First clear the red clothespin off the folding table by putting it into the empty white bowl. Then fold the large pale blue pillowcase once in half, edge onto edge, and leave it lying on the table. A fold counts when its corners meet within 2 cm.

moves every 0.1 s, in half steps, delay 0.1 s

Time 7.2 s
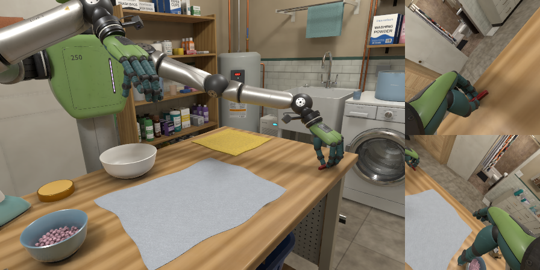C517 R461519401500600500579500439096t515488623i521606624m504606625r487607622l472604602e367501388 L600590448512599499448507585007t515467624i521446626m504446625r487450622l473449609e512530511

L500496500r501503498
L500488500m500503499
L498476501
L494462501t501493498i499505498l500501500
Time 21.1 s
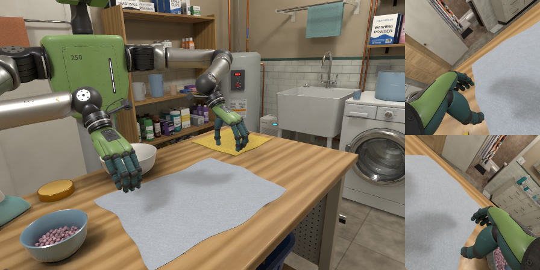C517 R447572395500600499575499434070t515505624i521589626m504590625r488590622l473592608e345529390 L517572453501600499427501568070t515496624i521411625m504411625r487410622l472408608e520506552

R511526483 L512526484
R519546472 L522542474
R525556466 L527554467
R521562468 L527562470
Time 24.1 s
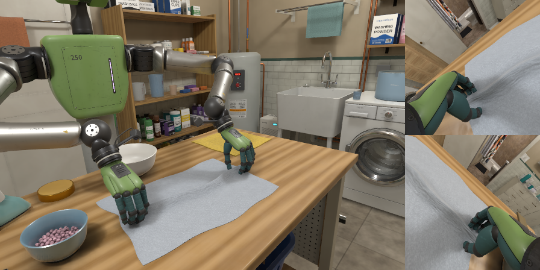C517 R453591387501600500575499434032t515517624i521562625m504566625r488562622l472567609e349536393 L523591445501600499427501568033t514484625i521437625m504435625r487439622l472429610e521513542

Rt500507500i500496500m500495500r500495500l500494500 Lt501491499i500505500m500505500r500506500l500505500
R499506498t500507500i500495500m500495500r500495500l500494500 Lt501490499i500505500m500505500r500506500l500506500
Rt500507500i500495500m500495500r500495500l500494500 L503506501t500491500i500505500m500505500r500506499l500506500
Rt500508500i500495500m500495500r500495500l500494500 Lt500493500i500506500m500505500r500506499l500506500
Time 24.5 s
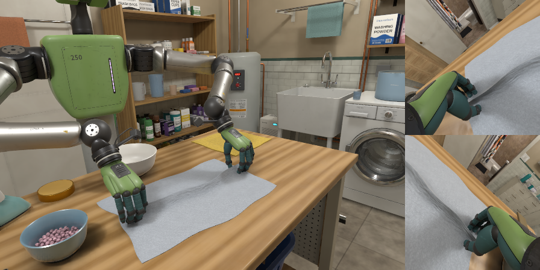C517 R453591387500600500575499434021t515522625i521556626m504559625r488556622l472559610e349536393 L523591445501600499427501568019t515476624i521443626m504442625r487446622l472436610e521514542

R499504498t500508500i500494500m500495500r500494500l500494500 L501504502t500493500i500506500m500505500r500506500l500506500
Rt501509500i500494499m500495500r500494500l500494500 Lt500492500i500506499m500505500l500506500
Rt500509500i500494499m500495500r500495500l501494500 Lt500492500i500506499m500505500l500506500
Rt500509500m500495500 Lt500496499m500505499l501506499
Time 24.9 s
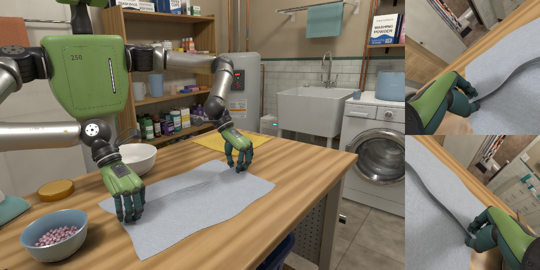C517 R453591387500600500575499434008t515529625i521550625m504553625r488549622l472552610e349536393 L524591445501600499427502568008t515471625i521449626m504447626r487452622l472444610e521513542

Rt500510499m500495500 Lt500494498i499502499m500504499l501506499
Rt501513497i499495498m500498499 Lt501480495i499508497m500505498
Rt503527491i498489495m500494497 Lt503469489i498513494m500507496l500502500
Rt504538483i497482491m501491495 Lt505461482i498518491m501510494
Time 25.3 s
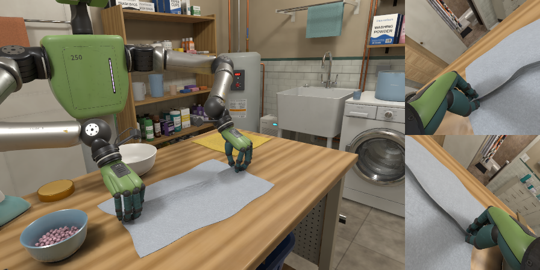C517 R453591387501600500575499434001t515532626i521548625m504550626r488547622l473549610e349536393 L524591445501600499427502568001t515467625i522452625m504450626r487453622l473451609e521513542

Rt505540480i498481490m501490494
hold
Li497521490
R498502501t505538481 L499504503
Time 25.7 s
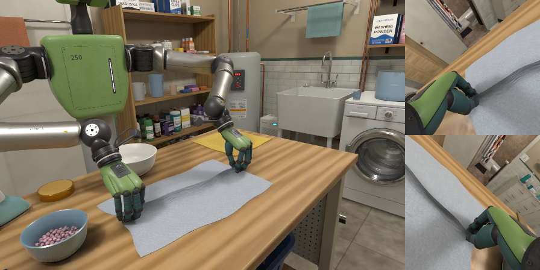C517 R453591387501600499575499434000t515535625i521549625m504550625r488547622l473549610e349536393 L524591445501600499427502568000t515464624i521450626m505450625r487453622l472451609e521513542

R498500501 L499500503
R498498501 L499498503
R497494499 L501496502m500510495e502490499
R499488498 L500488500
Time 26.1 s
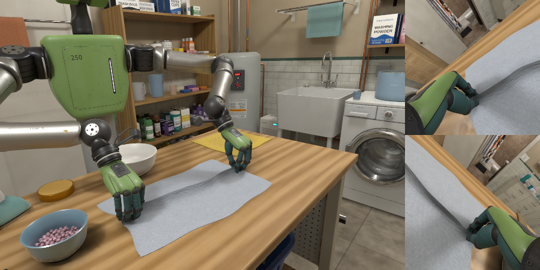C517 R452591387500600499575499434000t515535625i521549625m504550625r488547622l473549610e349536393 L524590445501600499427501568000t515465624i521450625m505450625r487453622l472451609e521513542

R500482500 L500482500
R498472501500504500500 L499474503500504500500
R498468501500508500500 L499468503500506500500
R498478501500506500500 L498478501
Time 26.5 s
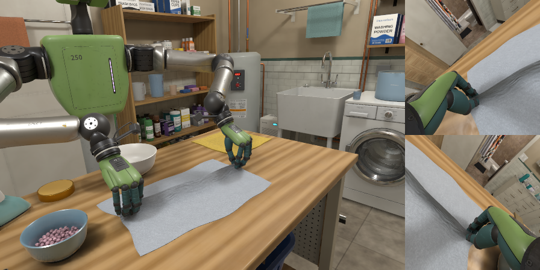C517 R452585387501600499573499431000t515535625i521549625m504550625r488547622l473549610e349534392 L523585446501600499428502570000t516465624i521450625m506450625r487453622l472451609e521510544

L500492500500502500500
R500500500
hold
hold
hold
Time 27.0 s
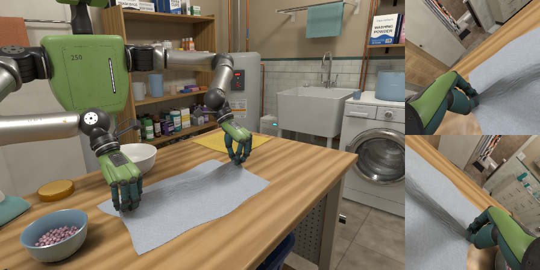C517 R452585387501600500572499431000t515535625i521549625m504550625r488547622l473549610e349534392 L523584446501600499429502571000t516465624i521450625m506450625r487453622l472451609e521510545

R493474508500506500500 L493474508501504502500
R485446519500510500500e497478490 L485448518501508502500
R477430529500512500500e496470489 L477430529500510500500
R473428533501512502500 L473426533500512500500
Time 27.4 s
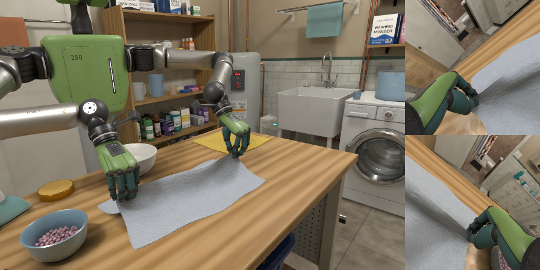C517 R449575391501600499568499426000t515535625i521549625m504550625r488547622l473549610e348530391 L520575449501600499433501574000t516465624i521450625m506450625r487453622l472451609e521506550

R467424541501510502500 L467424541501510502500
R463424545501508502500 L461426546503508501500
R461428549 L460428547
R459434550 L459432550
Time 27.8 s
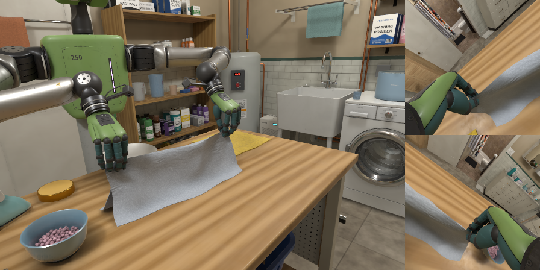C517 R442559401500600500563500422000t515535625i521549625m504550625r488547622l473549610e347525389 L513559459501600500437501578000t516465624i521450625m506450625r487453622l472451609e519502561

R460442547e493472492 L462442548
R466452542e496474493 L466454542501500502500
R475468530 L475468530
R485482518 L486482517
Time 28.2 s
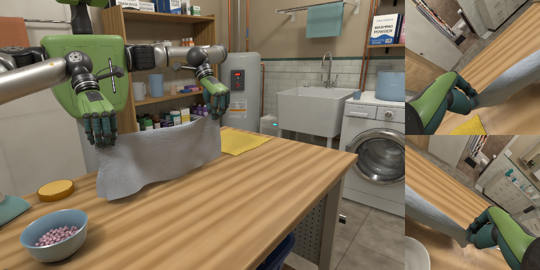C517 R434549409500600500563500423000t515535625i521549625m504550625r488547622l473549610e346520388 L505548468500600500437500578000t516465624i521450625m506450625r487453622l472451609e516499569

R504496498 L503498496
R518508479 L518510479
R528520464 L531518465
R536522458 L534522458e512496464
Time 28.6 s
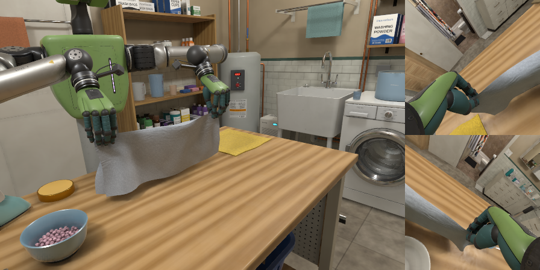C517 R437550406500600500563500423000t515535625i521549625m504550625r488547622l473549610e346521388 L508550464500600500437500578000t516465624i521450625m506450625r487453622l472451609e517500566

R539524451 L539524451
R542524447 L544522447
R544526447 L544526447
R544530447e520504503 L544530447
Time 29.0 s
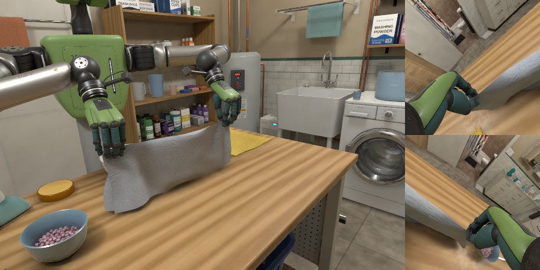C517 R446555395499600500563501423000t515535625i521549625m504550625r488547622l473549610e350523388 L517555453500600501437499578000t516465624i521450625m506450625r487453622l472451609e520500556

R543534449e520504503 L543534449
R540538448 L543540449
R538548452 L541546450
R535552456 L539550454
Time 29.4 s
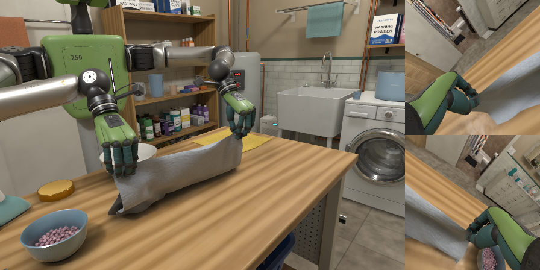C517 R455564384499600500563501423000t515535625i521549625m504550625r488547622l473549610e355525390 L526563442499600501437499578000t516465624i521450625m506450625r487453622l472451609e521503546

R536556458 L539554454e503516451
R534558458 L539558454e500516450
R531556460 L539556454e497520449
R530556463 L537556455e496524450
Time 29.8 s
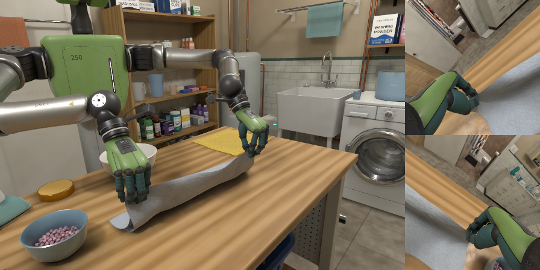C517 R462576375499600500563501423000t515535625i521549625m504550625r488547622l473549610e361529392 L535576432499600501437499578000t516465624i521450625m506450625r487453622l472451609e521507534

R528556469 L534554458e494524451
R525550470 L532550462
R521540475 L527538467
R516530480 L522528474
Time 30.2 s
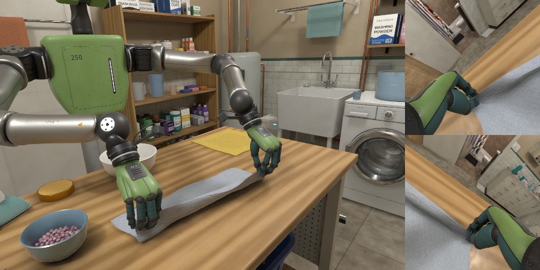C517 R468586368500600500563500423000t515535625i521549625m504550625r488547622l473549610e367533395 L541586423499600501437499578000t516465624i521450625m506450625r487453622l472451609e520512524

R508518489 L513514486
R503506496 L504506495499500498500
hold
hold
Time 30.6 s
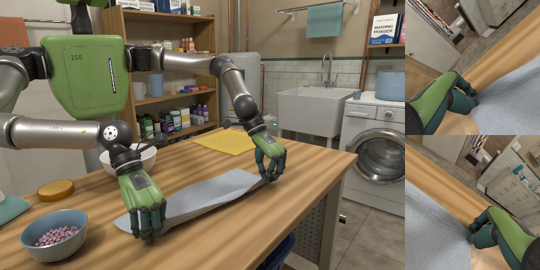C517 R469588367500600500563500423000t515535625i521549625m504551626r488547622l473549610e368533396 L543588421500600500437500578000t516465624i521450625m506450626r487453622l472451609e519513521

R501500497496502497500t505537482i497480490 L503498501496500497500t504465483r500499500
R501500497495502496500t503525489i499490495m500498497r499507501l498507501 L502498499495500496500t502476490i499510495m498502497r499492501l498493501
R501500497494500494500t501502497i500511500m499514500r499519501l497516501 L502498499493500495500t500500498i500490500m498486500r499481501l498483502
R501498497492500493500t500484500i500524501m500524500r499525500l500527500 L503496496492500493500t499518501i499479501m499476501r498473500l499477501
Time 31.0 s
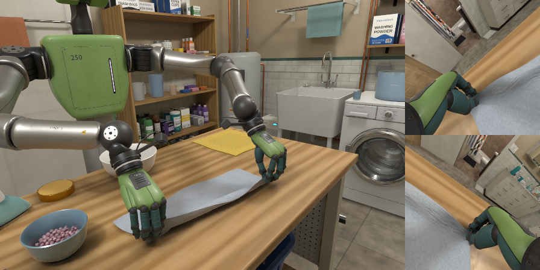C517 R469588366503600497563496422001t515537624i522552625m504555625r487555623l471556611e367534396 L543588421503600497437504578001t516462623i522447626m504445625r486444623l471443610e519514523

R503496496489500492500t500478500i499522500m500521500r500518500l501519499 L504496498491500491500t499522501i499476500m500481500r500480499l502479499
R504494495491500491500t500482501i499518500m500513500r501508499 L504496495489500492500i499482499m500487499r502489499
R505494493491500491500t500493500i499507499m500504500r501506499l501506499 L509494495489500492500t500506500i500493499l501494499
R505494488489500492500 L510492492491500491500m500497500r501498500
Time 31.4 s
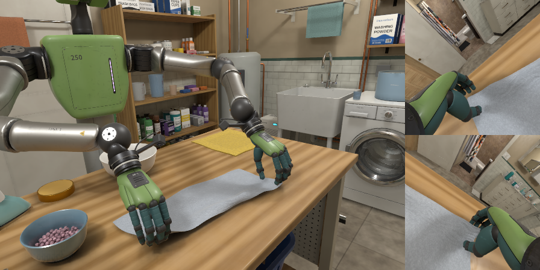C517 R470587365508599490562487423044t515517624i521576625m504576625r487574622l472576610e365535396 L545586420509599489438514577044t515483624i521424625m504424625r488424622l472422609e520515525

R506496485489500492500e494498497 L511496492491500491500l500499500
R505498484491500491500 L516500491489500492500
R506500481491500491500 L518502490489500492500
R505504479492500493500 L517504489492500493500
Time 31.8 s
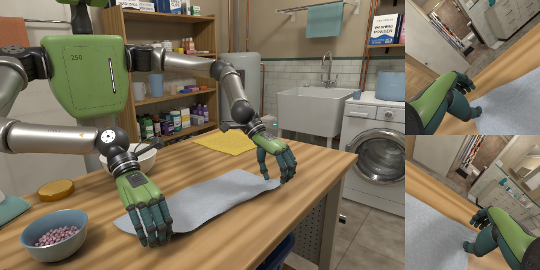C517 R472587361515597482561476425045t515517624i521576625m504576625r487577622l472579609e364536396 L549586417515597481439524575045t515483625i521424625m504423625r488423622l472421609e519517526

R509506479492500493500 L517508489494500494500
R510508481493500495500 L518508488493500495500e496506489
R509510484495500496500 L517510489
R508508486 L512508489496500497500
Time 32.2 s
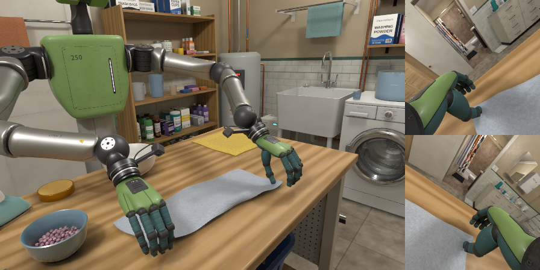C517 R474588357518596478560471426045t515517624i521576625m504576625r487577622l472579609e365537397 L552588415518596477440529574045t515483625i521424625m504423625r488423622l472421609e519519524

R506494490 L507492492499500498500
R502470495 L504472498
R491444500504500503500 L503444510504500503500
R478428505508500507500 L501428522509500509500
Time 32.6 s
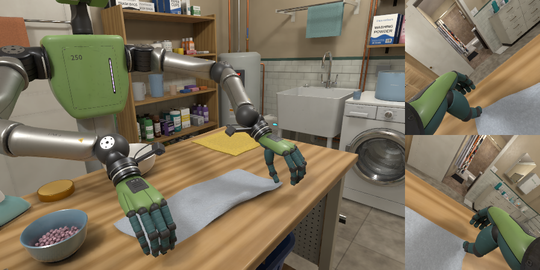C517 R474583355518596478560472425045t515517624i521576625m504576625r487577622l472579609e365535395 L553582414518596478440529575045t515483625i521424625m504423625r488423622l472421609e519516524

R460422515516500512500e471448472 L497420540516500512500
R446426523521500518500 L489424554520500516500
R439434526522500520500 L484434566522500520500
R437442530521500518500 L483444569522500520500
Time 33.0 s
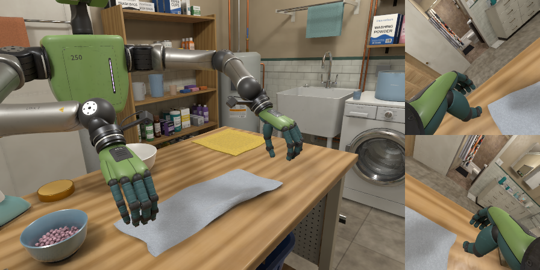C517 R463567360507599491562489423045t515517624i521576625m504576625r487577622l472579609e358525390 L551566426507599491437512577045t515483625i521424625m504423625r488423622l472421609e522504533

R441454530517500514500 L484454563517500514500
R452464524512500509500 L484462550511500508500
R474480514 L491480530
L498494508
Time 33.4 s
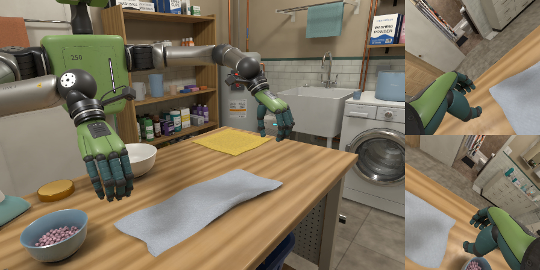C517 R453559366500600500563499422045t515517624i521576625m504576625r487577622l472579609e352520388 L548558437501600499437501578045t515483625i521424625m504423625r488423622l472421609e522500541

Le501492497
hold
hold
R500500500
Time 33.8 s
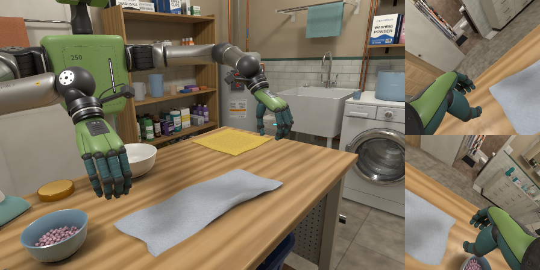C517 R453559366500600500563500422045t515517624i521576625m504576625r487577622l472579609e352520388 L548558437500600500437500578045t515483625i521424625m504423625r488423622l472421609e522499541

hold
hold
hold
hold
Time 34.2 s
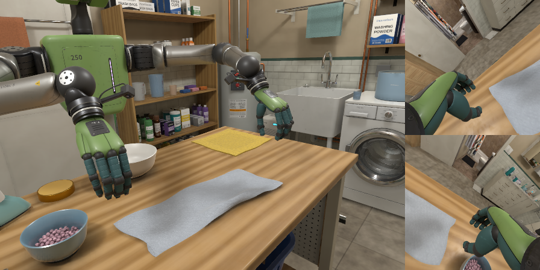C517 R453559366500600500563500422045t515517624i521576625m504576625r487577622l472579609e352520388 L548559437500600500437500578045t515483625i521424625m504423625r488423622l472421609e522499541

hold
hold
hold
hold
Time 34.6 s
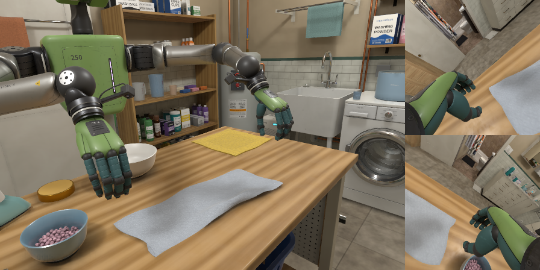C517 R453559366500600500563500422045t515517624i521576625m504576625r487577622l472579609e352520388 L548559437500600500437500578045t515483625i521424625m504423625r488423622l472421609e522499541

done
